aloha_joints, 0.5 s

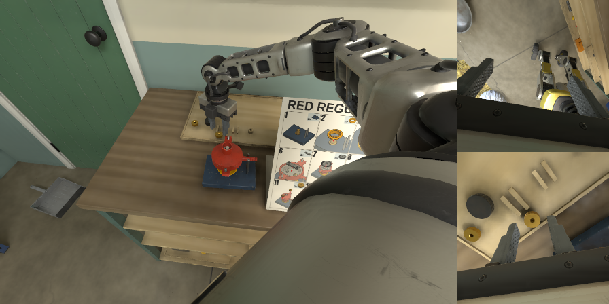R joints 75 50 -100 71 -93 67 -82, 502 -354 851, 0 0 -100, -97 -25 0, 42. L joints -3 124 36 118 -45 98 -137, 292 278 1247, 0 0 -100, 0 -100 0, 110. Torso joints 474. Base. Head -41 51. Camera 98 -50 1342, 48 -41 -77, -65 -76 0
[-0.056, 2.167, 0.633, 2.054, -0.783, 1.704, -2.387, 1.00, 1.317, 0.868, -1.744, 1.241, -1.615, 1.173, -1.424, 0.39, 0.474, 0.000, 0.000, 0.000, -0.708, 0.886]

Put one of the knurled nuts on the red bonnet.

[-0.056, 2.167, 0.633, 2.054, -0.783, 1.704, -2.387, 1.00, 1.267, 0.837, -1.743, 1.180, -1.614, 1.120, -1.451, 0.39, 0.474, 0.000, 0.000, 0.000, -0.707, 0.886]
